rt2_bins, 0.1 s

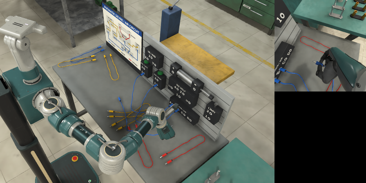R 527 -416 124, 42 46 -78, 0 -86 -51, 0, tips 18 35 106, 19 56 108, 7 45 63, -10 43 56, -21 42 51. Base. Camera -75 -929 1277, 41 53 -74, 79 -61 0

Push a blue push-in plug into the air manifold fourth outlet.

0 128 128 128 128 128 128 255 128 128 128 128 128 128 128 128 128 128 128 128 128 128 128 128 126 128
